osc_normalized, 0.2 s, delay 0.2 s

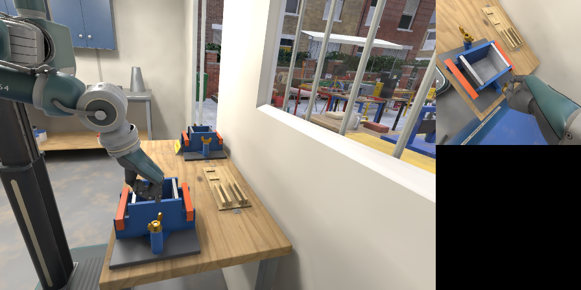R 366 -474 174, -32 -12 -94, 88 32 -34, 0, tips 32 78 94, 29 110 122, 5 40 64, -10 38 59, -22 37 54. Base. Camera 437 -885 478, 24 89 -38, 97 -24 6

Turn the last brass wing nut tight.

[0.024, 0.333, -0.017, 0.000, 0.000, 0.000, 1.00, 0.000, 0.000, 0.000, 0.000, 0.000, 0.000, 0.000, 0.000, 0.000, 0.000, 0.000, 0.000, 0.000, 0.000, 0.000, 0.000, 0.000, 0.000]
